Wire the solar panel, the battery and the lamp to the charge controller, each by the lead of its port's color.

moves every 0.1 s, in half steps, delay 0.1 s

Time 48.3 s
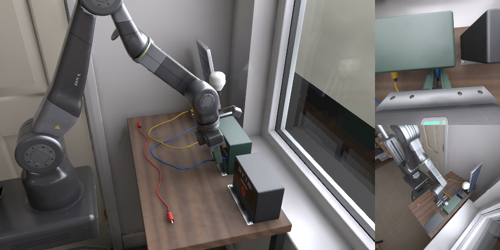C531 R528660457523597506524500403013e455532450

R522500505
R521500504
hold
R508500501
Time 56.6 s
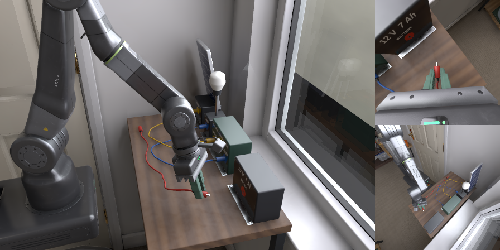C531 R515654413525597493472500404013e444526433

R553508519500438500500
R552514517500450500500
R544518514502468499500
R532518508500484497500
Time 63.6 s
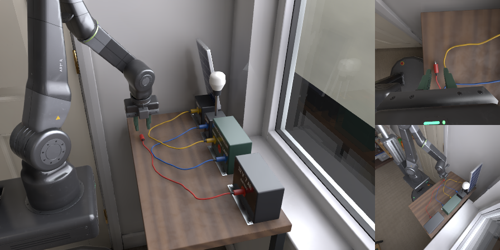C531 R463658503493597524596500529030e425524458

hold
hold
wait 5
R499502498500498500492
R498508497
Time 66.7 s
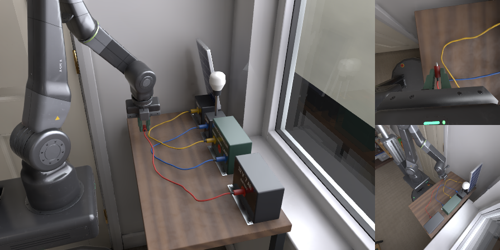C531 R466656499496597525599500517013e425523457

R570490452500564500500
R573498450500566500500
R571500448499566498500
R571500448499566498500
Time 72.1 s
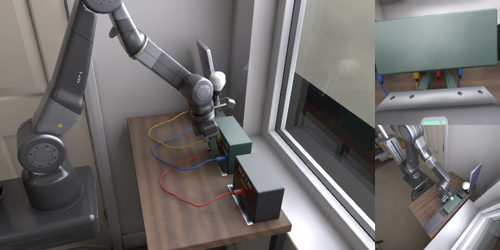C531 R526660470525597506523500403030e452532456

R493450498
R477436493
R453430489
R432426485500500500540
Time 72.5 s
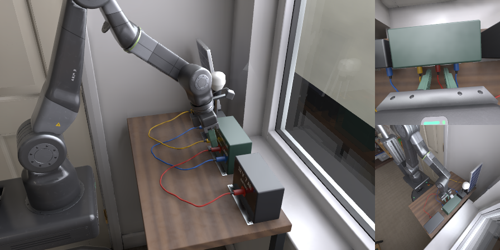C531 R524650470525597506523500403030e445528452

R419424482500500500540
R415428480500500503540
R421436481500500503540
R440452486500500500540
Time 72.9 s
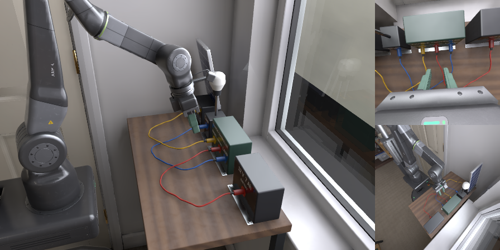C531 R506633465524597506523500403051e418520440

R464472493500500500540
R485488497500500500540
R496496498
hold
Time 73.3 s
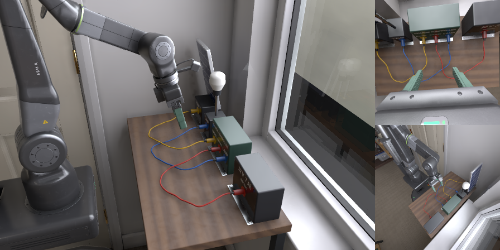C531 R499627464525597506523500403087e412519436

hold
hold
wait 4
R501500502
hold
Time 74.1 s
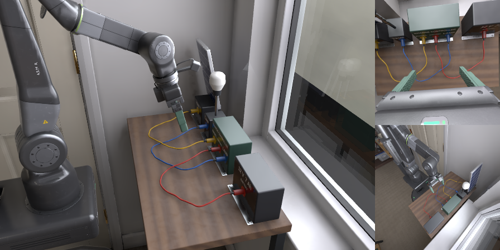C531 R499627464525597506523500403110e412519436

hold
hold
hold
hold
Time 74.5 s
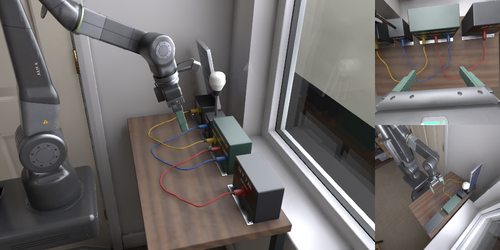C531 R499627464525597506523500403110e412519436

hold
hold
hold
hold
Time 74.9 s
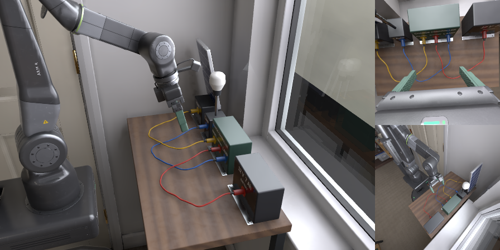C531 R499627464525597506523500403110e412519436

done
